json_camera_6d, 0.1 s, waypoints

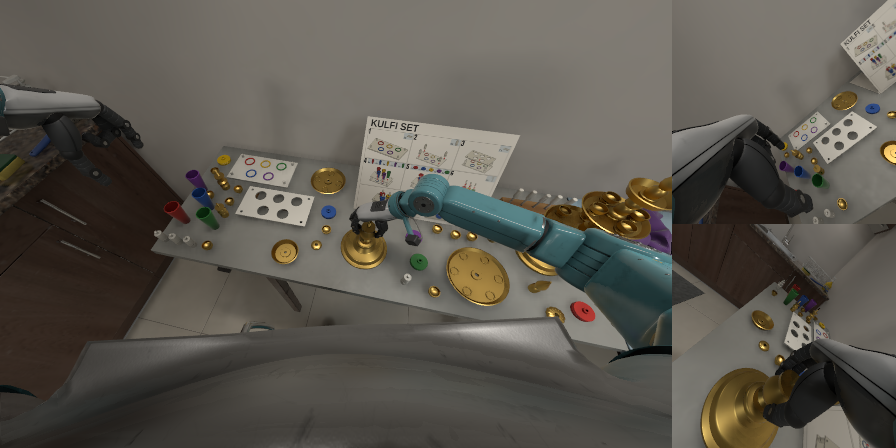R 89 21 639, 1 53 85, -92 -33 21, 38, tips 14 19 125, 25 72 126, 6 72 125. L -368 -112 382, 0 52 85, -15 84 -51, 50, tips 15 -2 125, 15 -91 126, 6 -43 74. Base. Head -3 59. Camera 662, 0 -52 -85
{"right": {"position": [0.089, 0.021, 0.639], "rotation": [-0.387, 0.785, -0.483, -0.922, -0.327, 0.208], "gripper": 0.038, "thumb": [0.014, 0.019, 0.125], "index": [0.025, 0.072, 0.126], "middle": [0.006, 0.072, 0.125]}, "left": {"position": [-0.368, -0.112, 0.382], "rotation": [0.989, 0.125, -0.079, -0.148, 0.845, -0.514], "gripper": 0.050, "thumb": [0.015, -0.002, 0.125], "index": [0.015, -0.091, 0.126], "middle": [0.006, -0.043, 0.074]}, "base": [0.000, 0.000, 0.000], "head": [-0.048, 1.024]}

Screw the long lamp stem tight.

{"right": {"position": [0.089, 0.022, 0.638], "rotation": [-0.729, 0.587, -0.353, -0.685, -0.621, 0.382], "gripper": 0.024, "thumb": [0.016, 0.036, 0.122], "index": [0.023, 0.062, 0.124], "middle": [0.006, 0.064, 0.123]}, "left": {"position": [-0.368, -0.111, 0.381], "rotation": [0.989, 0.125, -0.078, -0.148, 0.845, -0.514], "gripper": 0.049, "thumb": [0.015, -0.003, 0.125], "index": [0.015, -0.091, 0.126], "middle": [0.006, -0.043, 0.074]}, "base": [0.000, 0.000, 0.000], "head": [-0.048, 1.024]}
